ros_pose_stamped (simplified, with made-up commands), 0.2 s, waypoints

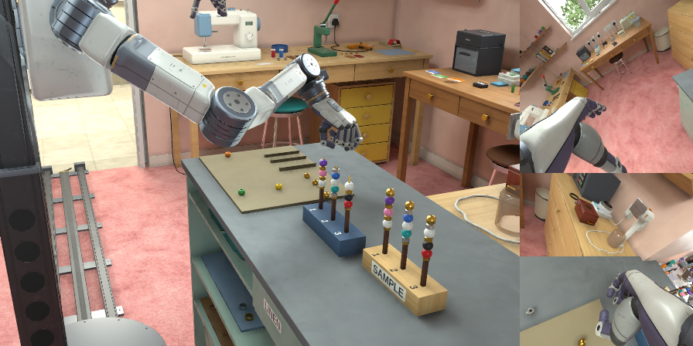R 653 -246 105, 0 0 -100, 65 -76 0, 13, tips 17 28 107, 17 67 108, 6 44 75, -10 40 66, -21 39 59. L 500 375 385, 0 0 -100, -96 -29 0, 96, tips 15 12 123, 21 -106 124, 4 -106 125, -13 -107 122, -28 -104 102. Base. Camera -22 -1452 591, 33 87 -37, 93 -36 0
right_pose: {position: {x: 0.6532, y: -0.2463, z: 0.1048}, orientation: {x: -0.937, y: -0.348, z: 0.001, w: 0.001}}
right_gripper: {position: 0.0128}
right_thumb: {thumb_x: 0.0168, thumb_y: 0.0276, thumb_z: 0.1067}
right_index: {index_x: 0.0174, index_y: 0.0669, index_z: 0.1080}
right_middle: {middle_x: 0.0063, middle_y: 0.0437, middle_z: 0.0746}
right_ring: {ring_x: -0.0099, ring_y: 0.0400, ring_z: 0.0663}
right_little: {little_x: -0.0208, little_y: 0.0390, little_z: 0.0593}
left_pose: {position: {x: 0.5002, y: 0.3748, z: 0.3847}, orientation: {x: 0.803, y: -0.597, z: -0.001, w: 0.001}}
left_gripper: {position: 0.0960}
left_thumb: {thumb_x: 0.0150, thumb_y: 0.0120, thumb_z: 0.1231}
left_index: {index_x: 0.0211, index_y: -0.1057, index_z: 0.1242}
left_middle: {middle_x: 0.0040, middle_y: -0.1062, middle_z: 0.1253}
left_ring: {ring_x: -0.0126, ring_y: -0.1069, ring_z: 0.1215}
left_little: {little_x: -0.0282, little_y: -0.1044, little_z: 0.1022}
base: {forward: 0.0000, left: 0.0000, turn_left: 0.000}

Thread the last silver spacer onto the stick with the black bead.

right_pose: {position: {x: 0.6766, y: -0.1952, z: 0.0804}, orientation: {x: -0.954, y: -0.300, z: -0.003, w: -0.001}}
right_gripper: {position: 0.0125}
right_thumb: {thumb_x: 0.0168, thumb_y: 0.0271, thumb_z: 0.1059}
right_index: {index_x: 0.0173, index_y: 0.0667, index_z: 0.1081}
right_middle: {middle_x: 0.0063, middle_y: 0.0438, middle_z: 0.0749}
right_ring: {ring_x: -0.0099, ring_y: 0.0401, ring_z: 0.0665}
right_little: {little_x: -0.0213, little_y: 0.0391, little_z: 0.0593}
left_pose: {position: {x: 0.5001, y: 0.3748, z: 0.3849}, orientation: {x: 0.802, y: -0.597, z: 0.000, w: 0.001}}
base: {forward: 0.0000, left: 0.0002, turn_left: 0.000}
